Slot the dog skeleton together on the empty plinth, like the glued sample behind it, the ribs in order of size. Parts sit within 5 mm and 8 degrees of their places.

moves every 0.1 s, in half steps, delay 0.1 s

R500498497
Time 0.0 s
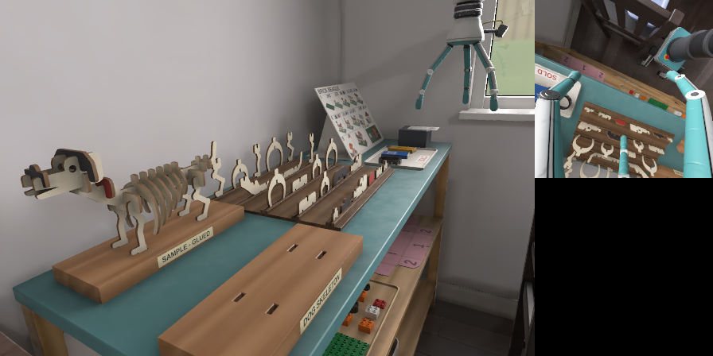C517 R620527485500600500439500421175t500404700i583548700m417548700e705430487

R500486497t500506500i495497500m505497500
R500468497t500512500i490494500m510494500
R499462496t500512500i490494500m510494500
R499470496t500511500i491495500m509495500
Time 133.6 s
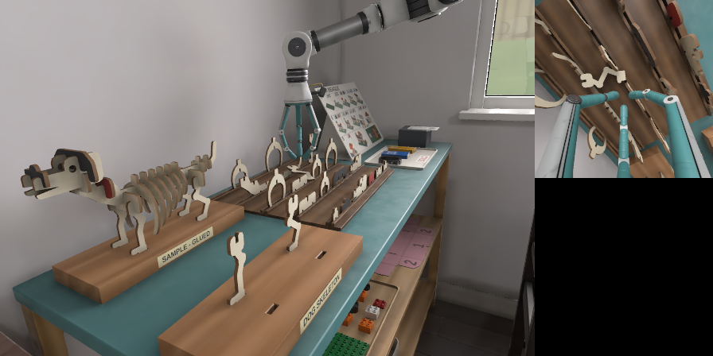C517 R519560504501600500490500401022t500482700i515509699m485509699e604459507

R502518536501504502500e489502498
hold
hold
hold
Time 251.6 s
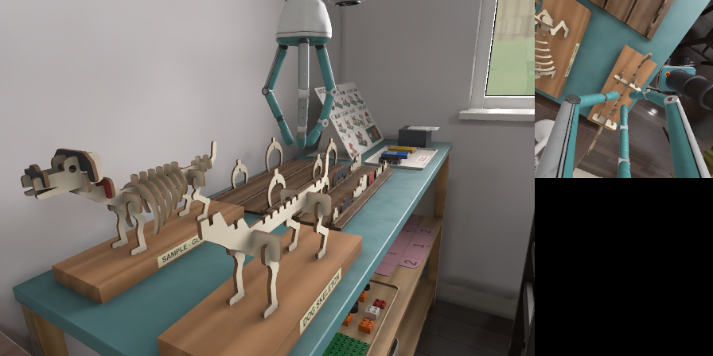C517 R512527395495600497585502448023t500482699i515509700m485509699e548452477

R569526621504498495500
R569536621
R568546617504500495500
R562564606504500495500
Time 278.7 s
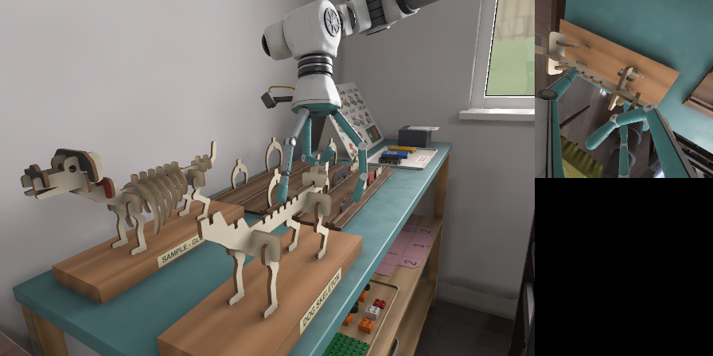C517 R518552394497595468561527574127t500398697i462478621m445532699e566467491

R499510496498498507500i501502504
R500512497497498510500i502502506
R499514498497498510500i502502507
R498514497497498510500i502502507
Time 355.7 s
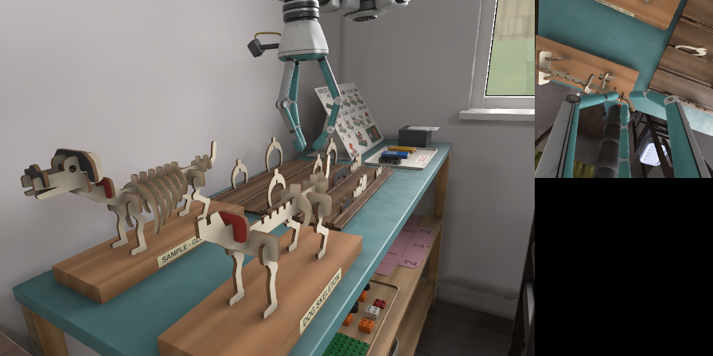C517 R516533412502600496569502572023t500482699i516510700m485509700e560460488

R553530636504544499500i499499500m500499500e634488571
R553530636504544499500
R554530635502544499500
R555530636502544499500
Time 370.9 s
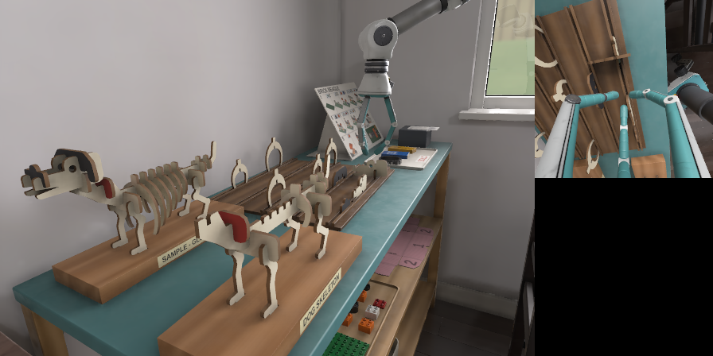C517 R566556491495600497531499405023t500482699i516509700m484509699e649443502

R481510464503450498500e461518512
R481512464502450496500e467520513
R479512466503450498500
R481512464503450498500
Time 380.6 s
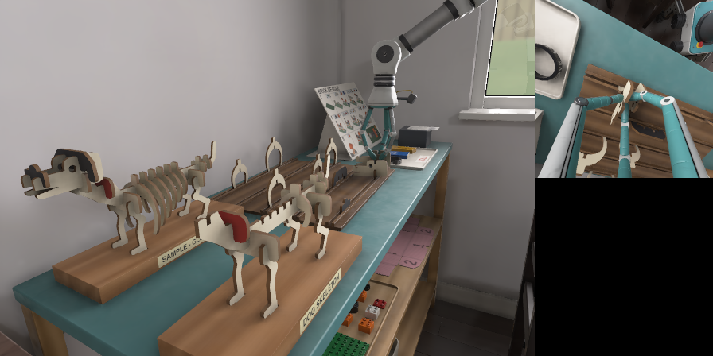C517 R580567516495600495438493422007t500494699i510506699m491508700e655443500

R500510497
R500510497
R500512497
R500516497
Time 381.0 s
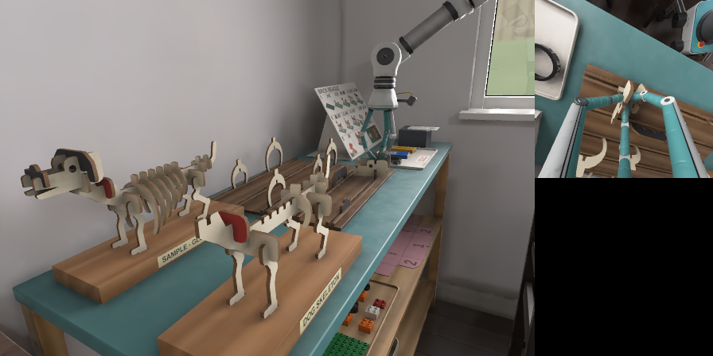C517 R580568516495600495438493422007t500494699i510506699m491508700e654443500

R502518496t500503499i499498501m499495499
R502520496t500505498i499498502m498493499
R502520496t500507497i499496502m498490498
R503520498t500510497i498495501m498488499
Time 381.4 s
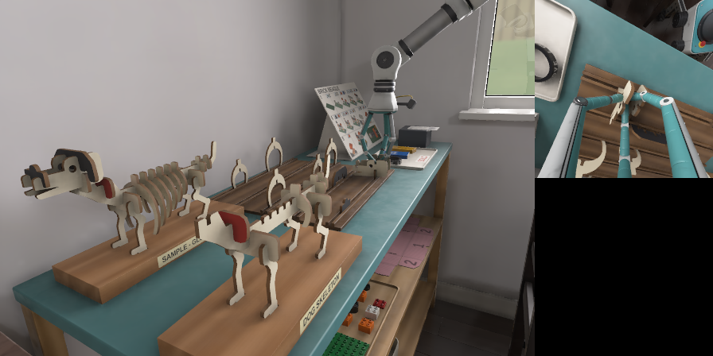C517 R580571516495600495438493422009t500493699i510507701m490508700e653443501

Rt500513496i498492499m500486498
Rt500515495i498491496m501485498
R502504499t500504499i500497497m503498500
R502500499t500506498i502497496m504496499
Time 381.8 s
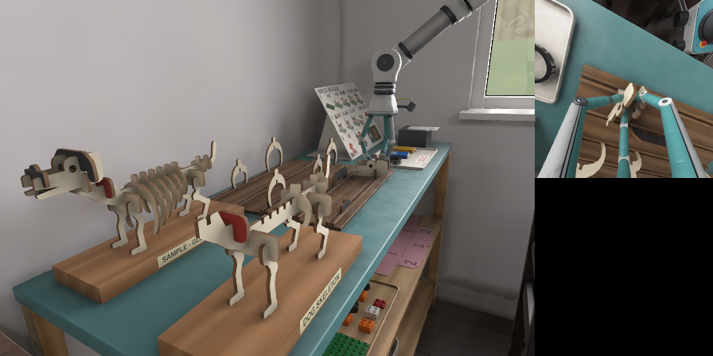C517 R580572516495600496438493422008t500494699i509507701m489507700e652444501

Rt500508498i501494496m506494498
Rt500509498i500491496m506490497
Rt500511497i498489497m506487496
Rt500513497i496487499m506485495
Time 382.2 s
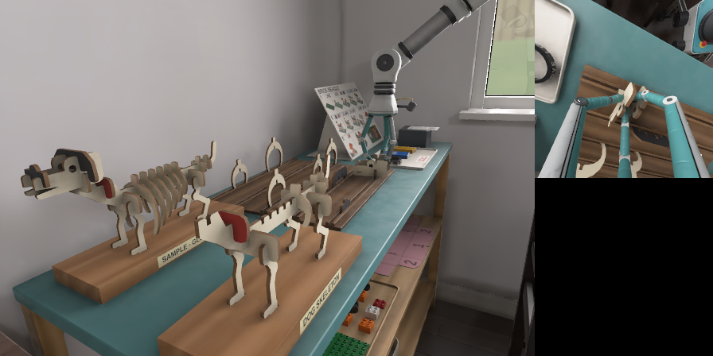C517 R580572516495600495438493422009t500494699i512508698m491508700e652444501

hold
hold
Rt500503498i497499500m500497500
Rt500506496i496498500m499495500
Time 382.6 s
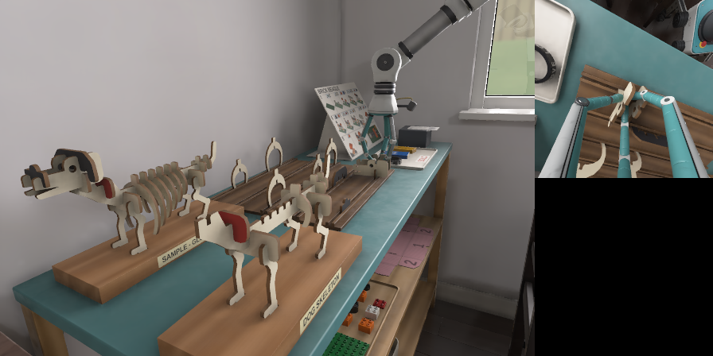C517 R580572516495600495438493422008t500493700i511506700m491508700e652444501

R499500496t500508494i494496499m499493499
R499498496t500511493i494493498m500490497e498510501
Rt500513494i495491497m501488496
Rt500515496i496489497m502487496
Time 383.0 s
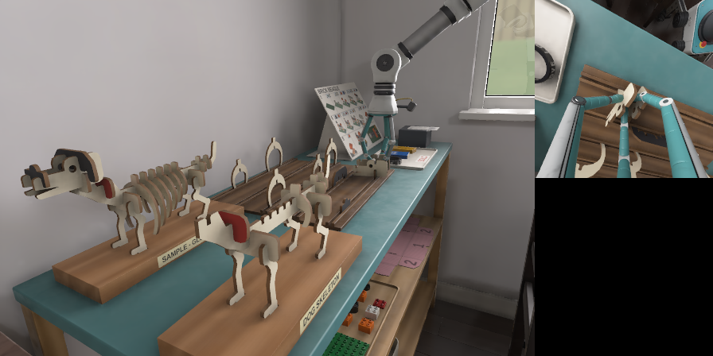C517 R580572516495600495438493422008t500493697i508508700m489507700e652444501

hold
R498496497
hold
hold
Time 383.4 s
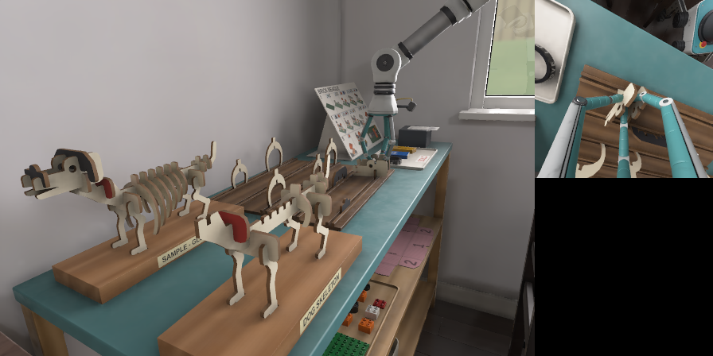C517 R580572516495600495438494422007t500493699i508507700m489506699e652444501

Rt500504500i502497500m502499501
hold
Rt500502500i500499500m501499500
Rt500500499i499500500m499499499
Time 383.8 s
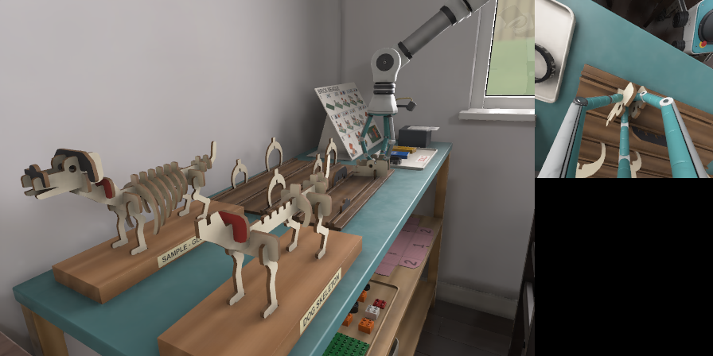C517 R580572516495600495438494422009t500492700i510508700m490508701e652444501

R499498496t500499499i500500499m498499499
R498498494500500497500t500499499i501501499m497500499
R495488494500494490500t500498499i502501499m497500499
R494482492500488483500t500493500i506503500m494502500
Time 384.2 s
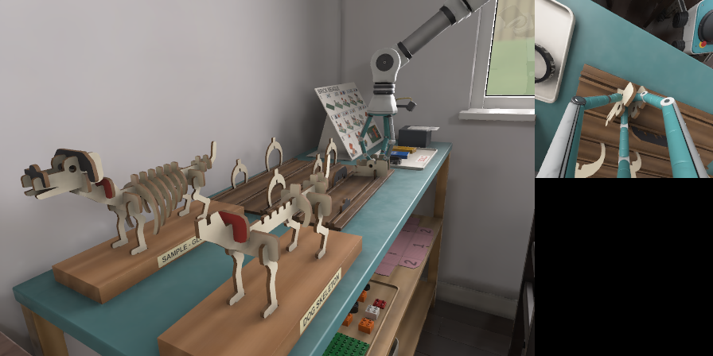C517 R580572516496600496438494422012t500490699i510508700m487508699e652444501

R495482494501488484500t500492500i505501500m495502500
Rm497502500
Ri501499500m501500500
Rm502499500
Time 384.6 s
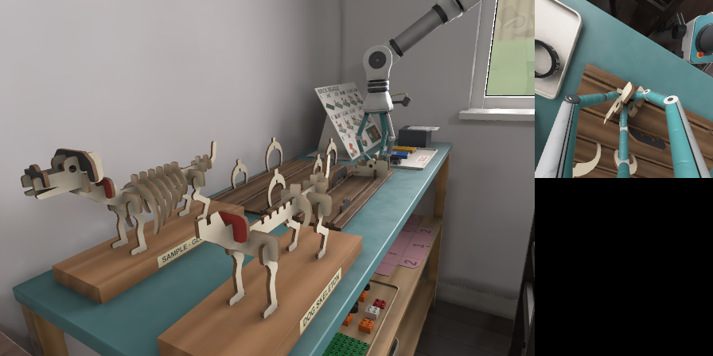C517 R580570515504600496442499418024t500482699i515510700m482510699e649444503

Rt500500501
hold
R499496498499500498500
R498494501499498496500
R495492504500496493500
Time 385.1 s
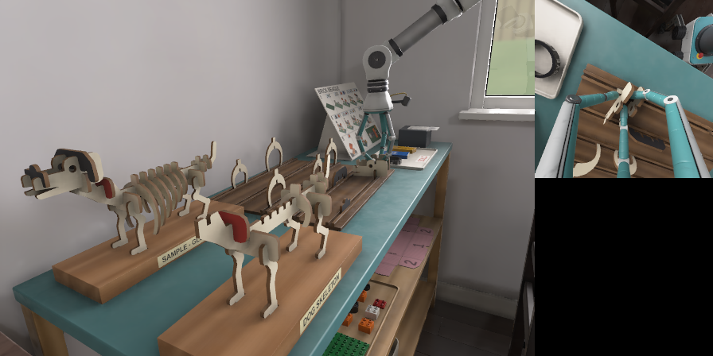C517 R580569515504600496443499418023t500482700i515509700m484509699e648444503

R497494502500496493500
R497496500499496496500
hold
R500496497
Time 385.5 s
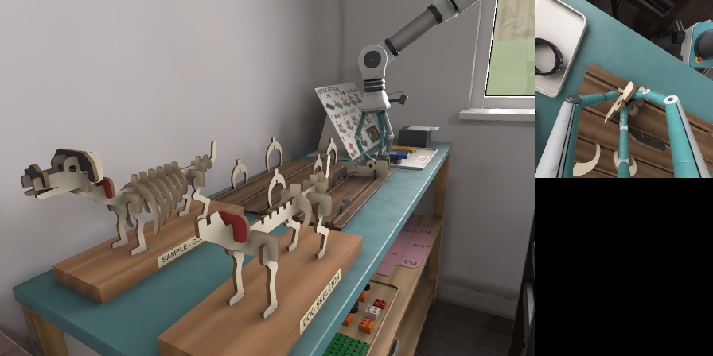C517 R579569516508600495444500417023t500482700i515509700m484509699e646445503

hold
hold
Rt500514499i494496500m506496500
hold
hold
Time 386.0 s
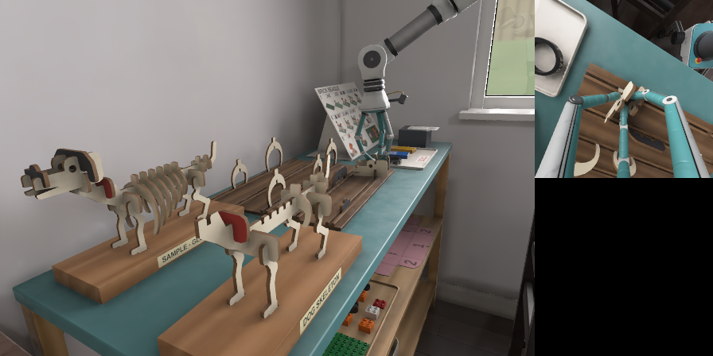C517 R579569516508600495445500417013t500490699i512508700m487507699e646445504

R500498497t500508498i497497499m504498500
Rt500511497i496495499m505497500
Rt500514495i495493498m506495499
Rt500515494i494491497m506493498
Rt500516493i493488496m506491497
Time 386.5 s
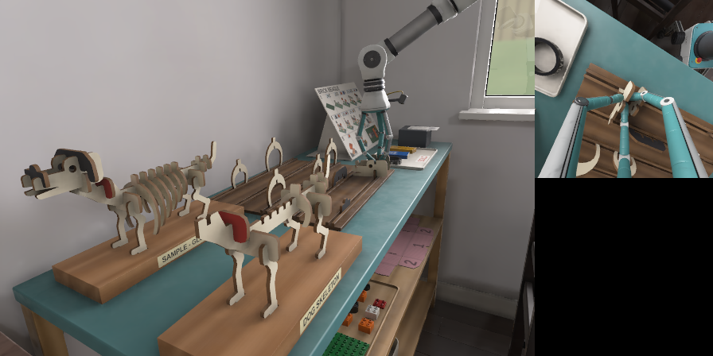C517 R579569516508600495445500417008t500494700i510508700m490508701e646445504

Rt500518492i493486495m506489496
hold
hold
R502498499500500503500
R503496500498500507500
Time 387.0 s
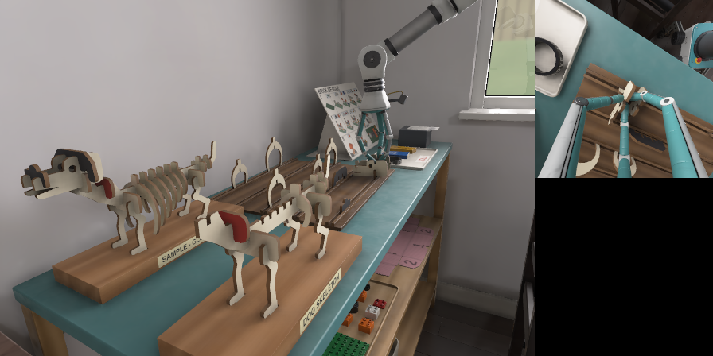C517 R579569516508600495445500417007t500495699i510508700m490508700e646445504

R506496501497500510500
R506496501496500511500
R504502499
R503508498
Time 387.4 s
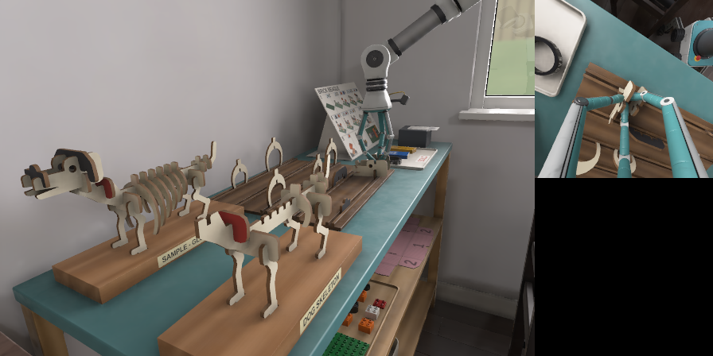C517 R579569516504600494445497417007t500495699i510508700m490508700e648444503

R500514497
R502516496
R503520498t500502500i500496500m500496499
R502520496t500503500i500494500m500494499
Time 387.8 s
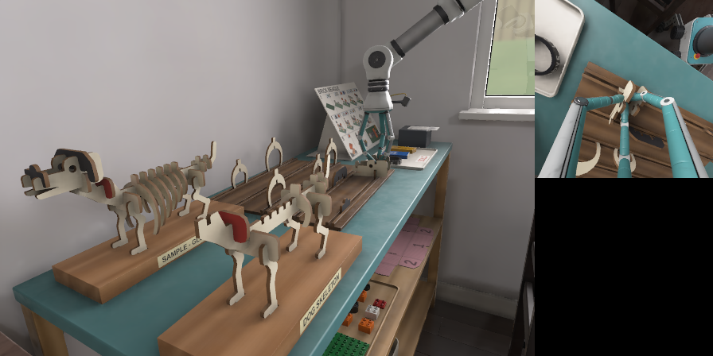C517 R579570516502600493445495417007t500495699i510508700m491508700e649445503

Rt500505499i499492499m500492498
R502508496t500508498i498491498m500491498
R503502498t500511496i498490497m500490498
R503500498t500514495i497489497
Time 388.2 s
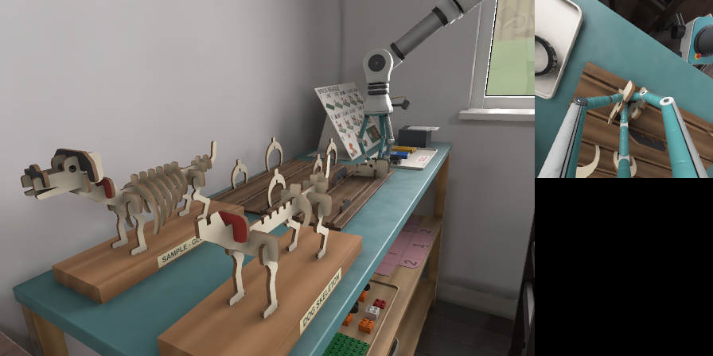C517 R579572516502600493445495417008t500493700i510507700m490506699e648445503

R502500499500500500500
hold
hold
Rt500502499i500499500m500499500
Rt500499500i500500501m500500501
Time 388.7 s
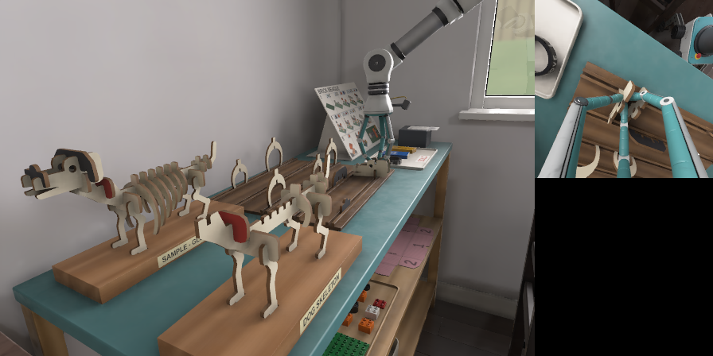C517 R579572516501600493445495417007t500493700i510507700m490506699e648445503

R501498494i501500500m499500500
R500494493t500498500i502500500m498500500
R500474493t500498500i502500499m497501499e512502496
R500448493t500498500i503501500m497501500
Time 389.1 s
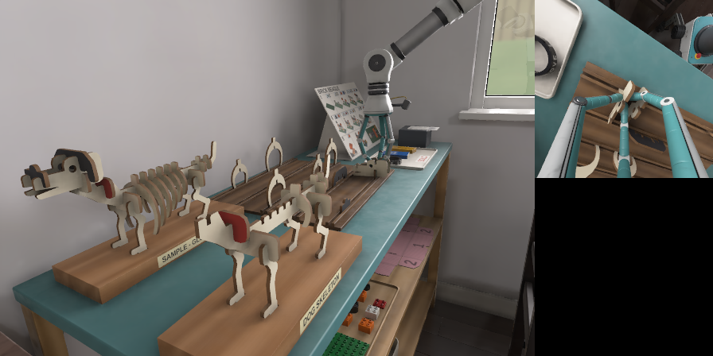C517 R579572516501600493445495417011t500491700i511508700m489507700e648445503

R496414488500498500500t500492500i506502500m494503500
R492396479500494500500i504501500
R481414462501480502500i501500500m498501500
R469450446501466502500m501499500e500498500
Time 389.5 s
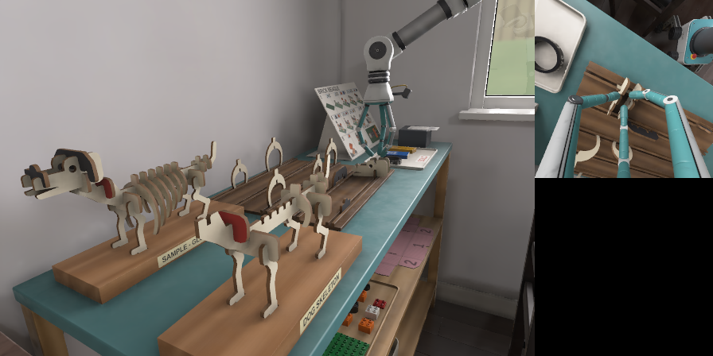C517 R579561515501600493446495416024t500483700i516509700m483510699e653442501

R462484433501456502500e482512509
R459502429501450502500
R457508427501448502500
R457510427501448502500
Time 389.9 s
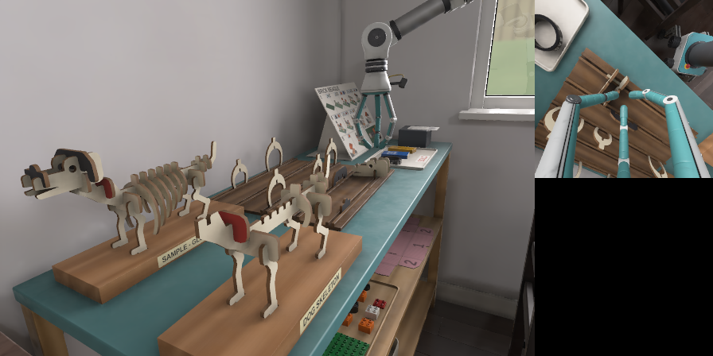C517 R574556506502600494464495407023t500482700i515509700m484509699e652442501

R459510426501448502500
R459510426501448502500
R459510426501448502500
R459510426501448502500
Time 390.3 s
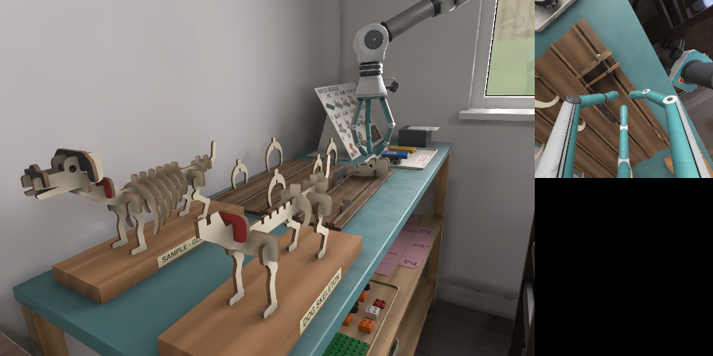C517 R567558494502600495492495400023t500482700i515509700m484509699e645444504

R459510426501446502500
R459510426501448502500
R459510426501448504500
R459510426501448504500
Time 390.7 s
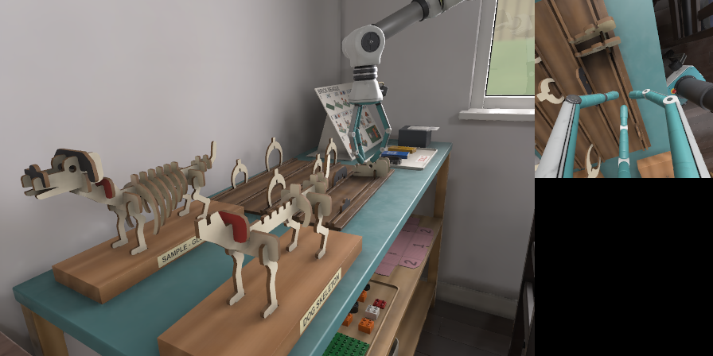C517 R561560483503600497521496402023t500482700i515509700m484509699e636448506

R459512426501448502500
R459510426501448502500
R459510426501448502500
R459510426502448503500
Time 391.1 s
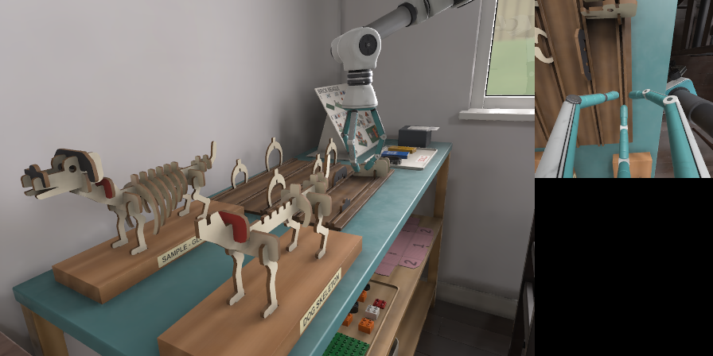C517 R554562472502600498548497412023t500482700i515509700m484509699e625452508

R460510425502448503500
R462512426502448503500
R460512425500448503500
R461514429500450503500e427524493
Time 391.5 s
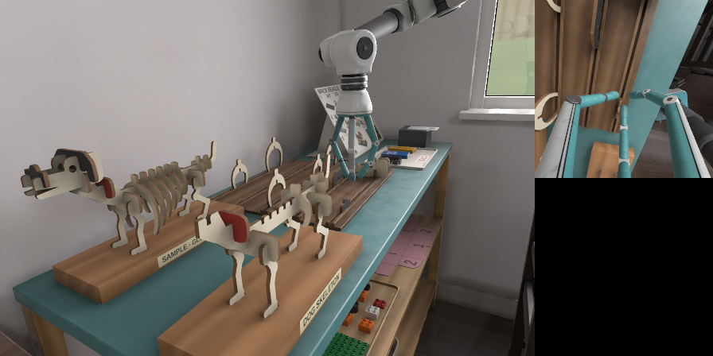C517 R548564460501600500571499429023t500482700i515509700m484509699e614457508

R469522439501462502500e437524493
R476530455e446520491
R488526471
hold
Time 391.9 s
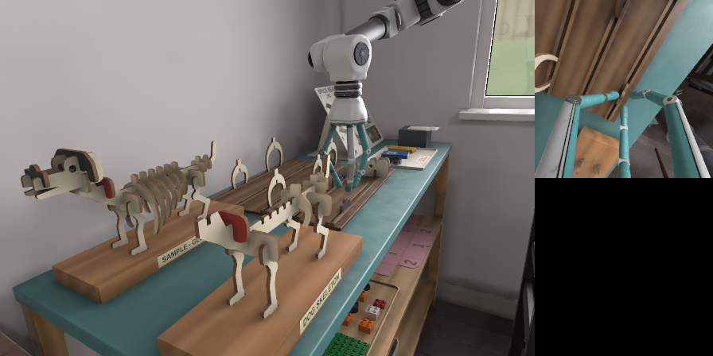C517 R542568450501600500585500447023t500482700i515509700m484509699e602462506

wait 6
R502498499
hold
hold
R507500500
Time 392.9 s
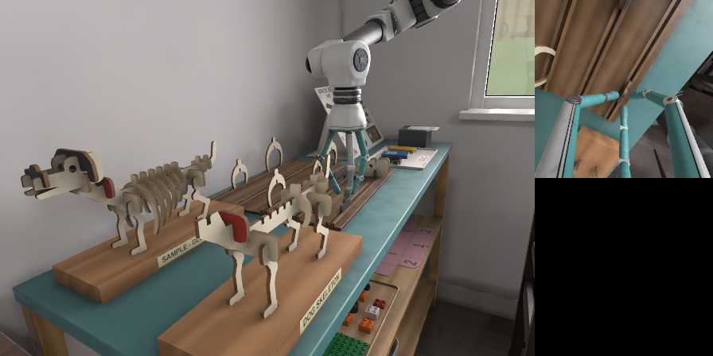C517 R541570449500600500586500448023t500482700i515509700m484509699e600463506

R508504501498498501500
R508508501
R504512499
R503520498
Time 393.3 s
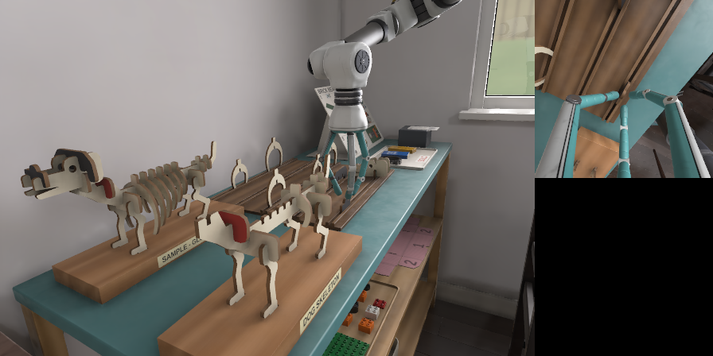C517 R542571449500600499586500449023t500482700i515509700m484509699e601462506

R502526496
R503524498
R503520498
hold
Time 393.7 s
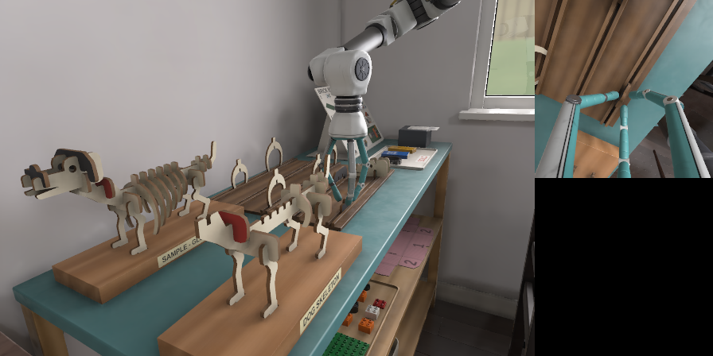C517 R542575449500600499586500449023t500482700i515509700m484509699e600464505

hold
R500500497
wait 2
R500498497500502500500
R500496497502502499500
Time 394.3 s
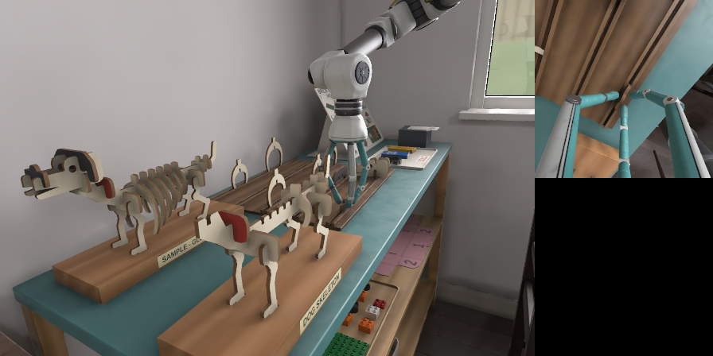C517 R542576449500600499586500449023t500482700i515509700m484509699e599464505

hold
hold
R500498497
hold
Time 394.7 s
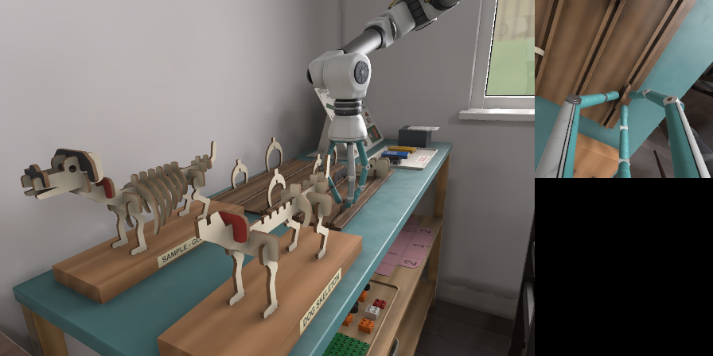C517 R542576449501600500585500448023t500482700i515509700m484509699e599464505

hold
Rt500511500i490494500m510494500
hold
hold
Rt500507498i495496498m505496499
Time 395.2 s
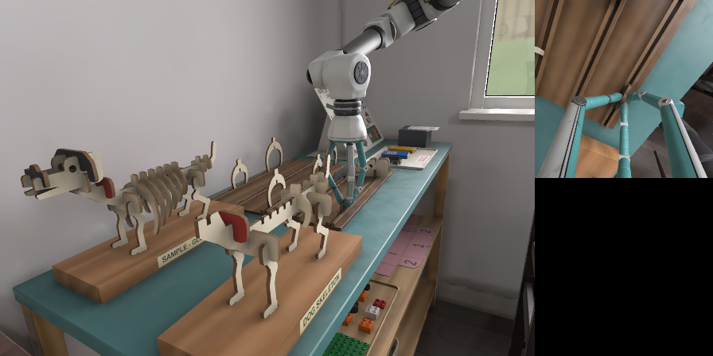C517 R542576449501600500586500448007t500490701i508505701m492505700e599465505

Rt500511497i495495497m506494499
Rt500514496i494493496m508493498
Rt500516494i494491496m508491497
Rt500518493i494489496m507489496
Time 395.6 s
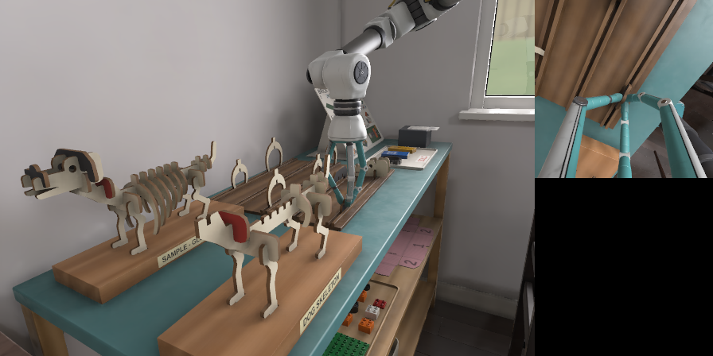C517 R542576449500600500586500448003t500491701i506505700m495505701e599464505

Rt500520492i494488496m506488494
hold
hold
hold
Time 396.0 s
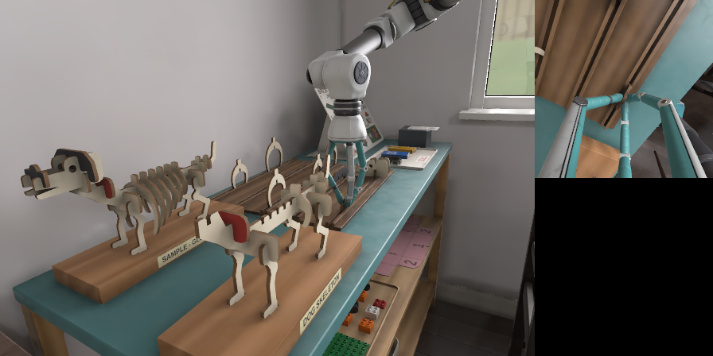C517 R542576449500600500586500448003t500492700i506505700m495505700e599465505

R504478499
R506460505
R514444532
R525442563
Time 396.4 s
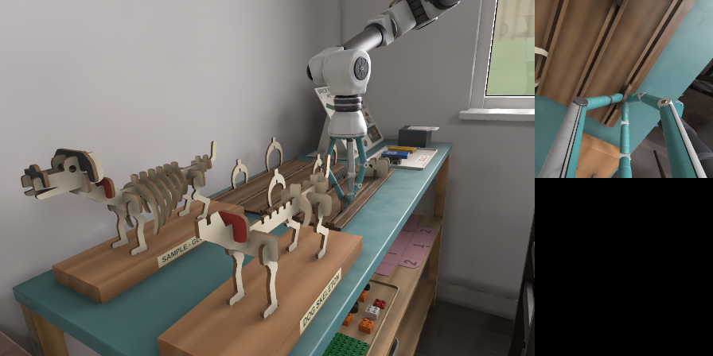C517 R542573450501600500586500448003t500492700i506505700m495505699e600464505

R536450593499500498500
R542460611
R544468622498500497500
R545476626498500497500
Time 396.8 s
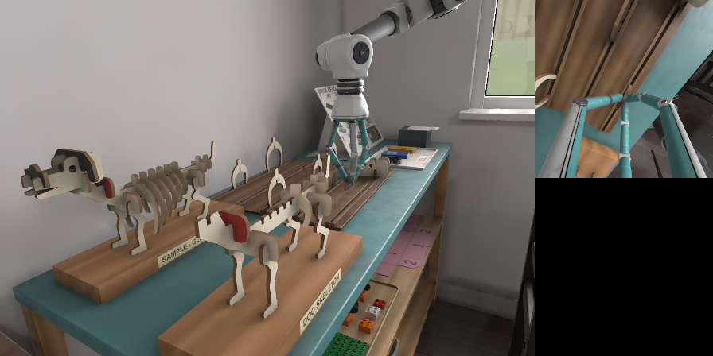C517 R547565464501600499586499448003t500492700i506505700m495505699e613457508

R547480628498500497500
R548482627
R549480628498498497500e576474490
R549482628
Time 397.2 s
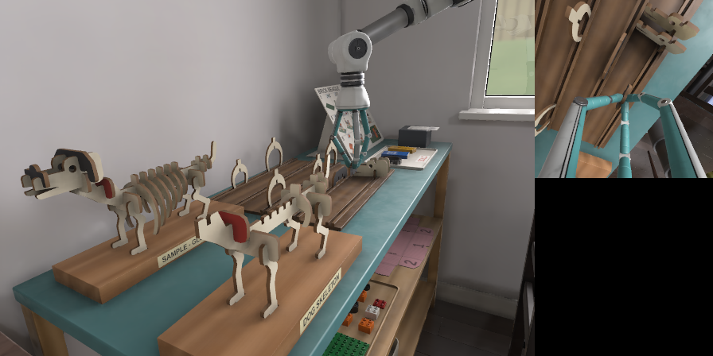C517 R554563485503600498586496448003t500492700i506505700m495505699e628451507

R547484628
R547488625499500498500
R545498619499500498500
R541508607500500497500
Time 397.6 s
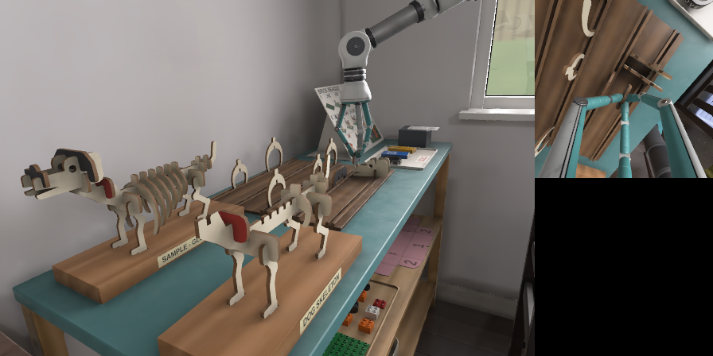C517 R561561506504600496586494449003t500492700i506505700m495505699e637448506

R530522580
R520530550
R510524523
R506514508
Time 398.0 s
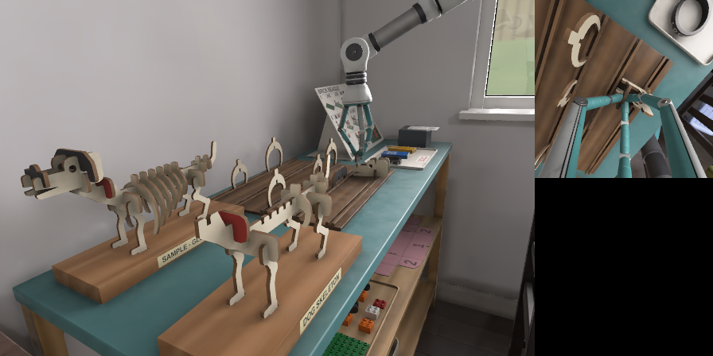C517 R565564518505600496586493449003t500492700i506505700m495505699e638447506

hold
R502500496500500500500
R500498497
hold
hold
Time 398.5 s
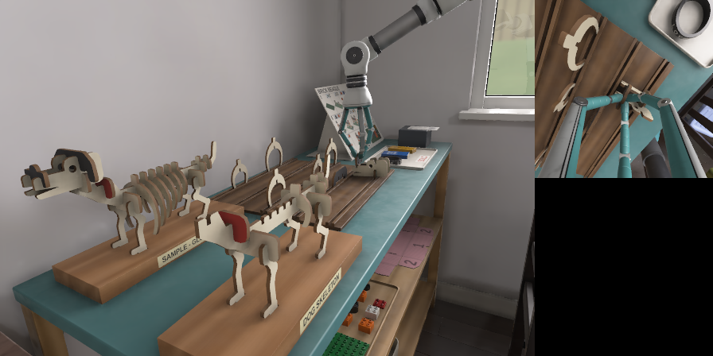C517 R566566519505600496586493449003t500492700i506505700m495505699e638447506

hold
hold
R499496496
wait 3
R499500498502498496500
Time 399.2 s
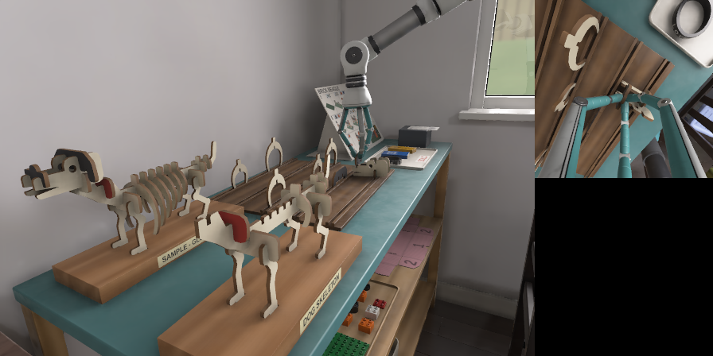C517 R566566519505600496586493449003t500492700i506505700m495505699e637447506

R497502500502496493500
R496502501
R497500500502498496500
hold
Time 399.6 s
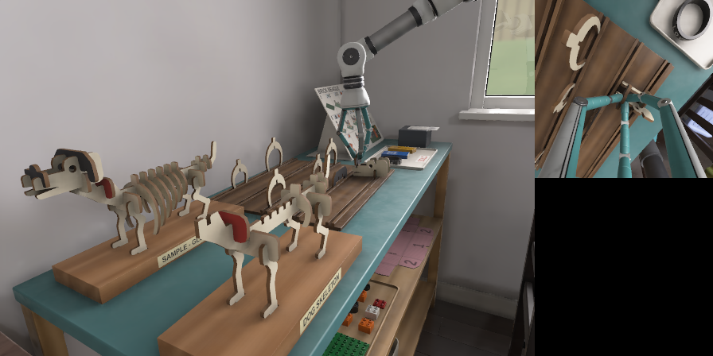C517 R565566519508600497586491450003t500492700i506505700m495505699e635448506

hold
hold
hold
R502500499499502498500
R503502500
